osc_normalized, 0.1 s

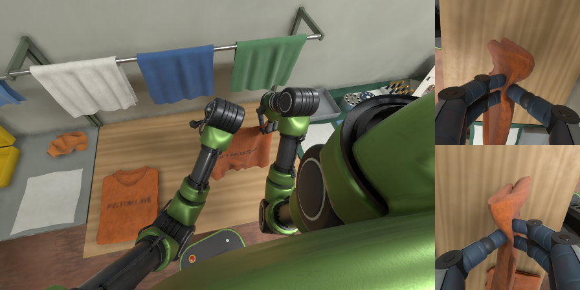R 402 -362 1201, 8 -1 -100, -100 3 -8, 3, tips 0 -9 142, 12 11 145, -12 11 145. L 440 -185 1200, 8 -1 -100, 98 -16 9, 1, tips 0 8 142, 12 -9 145, -12 -11 145. Base. Head -25 60. Camera 94 -31 1787, 45 -21 -87, -42 -91 0

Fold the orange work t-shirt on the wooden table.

[0.000, 0.000, 0.025, 0.000, 0.000, 0.000, 1.00, 0.000, 0.000, 0.000, 0.000, 0.000, 0.000, 0.000, 0.000, 0.000, 0.000, 0.000, 0.026, 0.000, 0.000, 0.000, 1.00, 0.000, 0.000, 0.000, 0.000, 0.000, 0.000, 0.000, 0.000, 0.000, 0.000, 0.000, 0.000, 0.000, 0.000]
